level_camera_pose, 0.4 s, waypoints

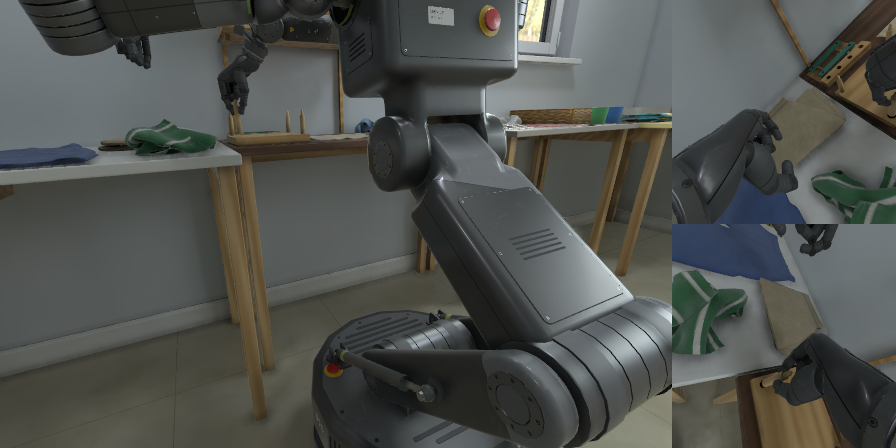R -269 -28 910, 0 100 0, -96 0 27, 3, tips 15 33 124, 16 57 126, 6 45 63, -10 43 56, -22 42 51. L -461 -124 842, 0 100 0, 25 0 -97, 20, tips 16 -22 107, 17 -72 107, 6 -44 74, -10 -40 66, -21 -39 60. Base. Camera 848, -1 32 95, 100 3 0
R433493478500600500404500527003t500500500i500500500m500500500r500500500l500500500 L385469461500600500525500403020t500500500i500500500m500500500r500500500l500500500 B500500500

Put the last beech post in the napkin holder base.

R433494478500600500404500527000t500510497i501491497m500500501 Lm500500499
